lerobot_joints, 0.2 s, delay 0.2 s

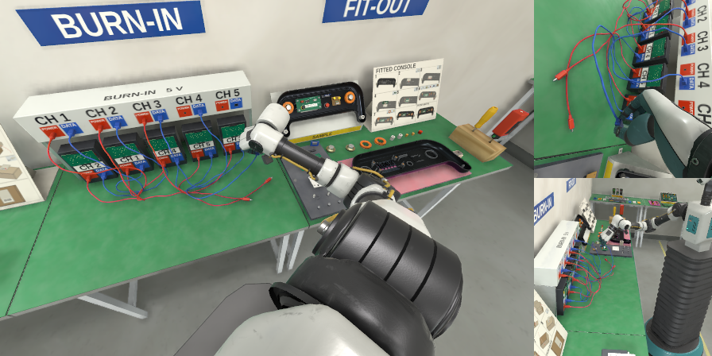R joints 4 52 109 40 -71 -28, 458 -486 149, 9 -50 -86, 83 52 -21, 3, tips 16 34 124, 16 60 126, 6 45 63, -10 43 57, -22 42 51. Torso joints 370. Base. Head -49 49. Camera 53 -69 688, 42 -49 -76, -75 -66 1
{"j1.pos": 3.8, "j2.pos": 52.2, "j3.pos": 108.7, "j4.pos": 40.0, "j5.pos": -71.3, "j6.pos": -28.4, "grip.pos": 3, "thumb_x.pos": 15.7, "thumb_y.pos": 34.4, "thumb_z.pos": 124.5, "index_x.pos": 15.6, "index_y.pos": 59.9, "index_z.pos": 125.9, "middle_x.pos": 6.3, "middle_y.pos": 45.2, "middle_z.pos": 63.3, "ring_x.pos": -9.9, "ring_y.pos": 42.7, "ring_z.pos": 56.7, "little_x.pos": -22.0, "little_y.pos": 42.2, "little_z.pos": 51.2, "t1.pos": 370.3, "forward.pos": 0.0, "left.pos": 0.0, "turn_left.pos": 0.0, "pan.pos": -48.8, "tilt.pos": 48.6}

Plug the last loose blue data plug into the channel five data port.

{"j1.pos": 3.9, "j2.pos": 52.0, "j3.pos": 109.0, "j4.pos": 39.6, "j5.pos": -71.7, "j6.pos": -28.3, "grip.pos": 0, "thumb_x.pos": 14.7, "thumb_y.pos": 42.4, "thumb_z.pos": 122.5, "index_x.pos": 16.8, "index_y.pos": 51.3, "index_z.pos": 123.4, "middle_x.pos": 6.2, "middle_y.pos": 45.3, "middle_z.pos": 63.5, "ring_x.pos": -10.2, "ring_y.pos": 42.4, "ring_z.pos": 56.3, "little_x.pos": -21.5, "little_y.pos": 41.8, "little_z.pos": 51.2, "t1.pos": 370.3, "forward.pos": -3.3, "left.pos": -13.4, "turn_left.pos": -1.2, "pan.pos": -48.7, "tilt.pos": 48.6}
